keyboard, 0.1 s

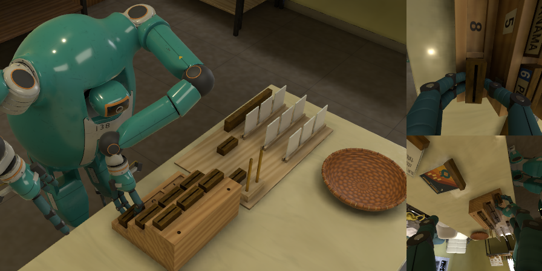R -288 931 848, 44 88 19, -41 1 91, 126, tips 0 -75 146, 12 74 147, -12 74 147. L -154 1220 1099, 21 96 -18, 74 -28 -61, 26, tips 0 23 145, 12 -20 146, -12 -21 147. Base. Camera 2025, 3 64 77, 100 -5 0

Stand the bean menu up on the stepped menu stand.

L> s1 x15
